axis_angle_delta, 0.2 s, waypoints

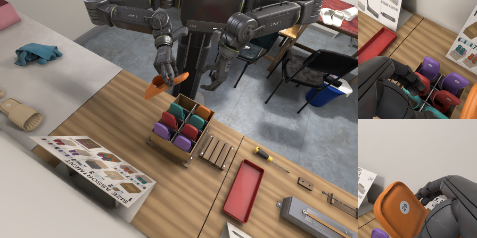R 542 -153 1191, 48 42 -77, 87 -30 38, 65, tips 12 2 105, 20 79 106, 5 80 105, -8 35 47, -18 35 43. L 548 -53 1203, -15 -63 -76, -79 -38 47, 30, tips 13 -18 104, 20 -60 105, 5 -61 105, -8 -34 55, -18 -33 50. Base. Camera 1003 -183 1690, -51 9 -86, -1 99 11

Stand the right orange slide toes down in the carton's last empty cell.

right position: 0.0 0.0 0.0; rotation: -0.91 0.00 0.41 0.1; gripper: 5.0; thumb: 0.0 1.6 0.0; index: 0.0 -0.7 0.1; middle: 0.0 -0.9 0.0; ring: 0.0 0.1 -0.1; little: 0.0 0.0 0.0
left position: -0.2 -1.7 1.7; rotation: -0.31 0.40 0.86 13.1; gripper: 3.0; thumb: 0.0 0.0 0.0; ring: 0.0 0.0 -0.1; little: 0.0 0.0 0.0
base: 0.0 0.0 0.0
